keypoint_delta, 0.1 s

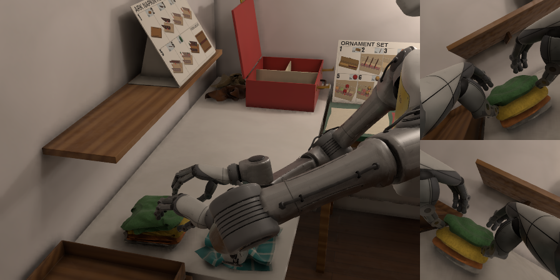R -103 782 1189, -68 73 -7, -73 -67 12, 49, tips 13 18 134, 25 83 136, 7 83 136, -11 83 132. L -132 783 1085, -56 73 40, 69 67 -27, 48, tips 13 -19 134, 24 -83 135, 6 -83 135, -11 -83 131. Base. Camera 888, -2 45 89, 100 4 0

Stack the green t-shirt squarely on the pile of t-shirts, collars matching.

R513495498500499501505507500t499500500i500501500m500501500r500500500 L512495494504502498502505499t500500500i500499501m500499500r500500500 B500500500
